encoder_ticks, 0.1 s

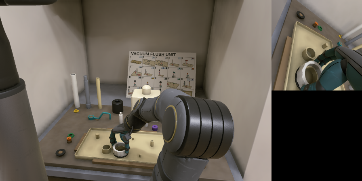R joints -54 -19 -41 135 23 35 -62, 357 131 53, -1 0 -100, 55 84 0, 54, tips 13 6 105, 18 72 106, 4 72 106. Torso joints 372. Base. Camera -223 -5 541, 91 12 -40, 13 -99 0
1432,1833,1577,3587,2315,2442,1346,54,13,6,105,18,72,106,4,72,106,372,0,0,2048

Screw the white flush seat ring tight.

1440,1828,1588,3594,2306,2430,1360,40,13,10,105,18,73,106,3,73,105,372,0,0,2048
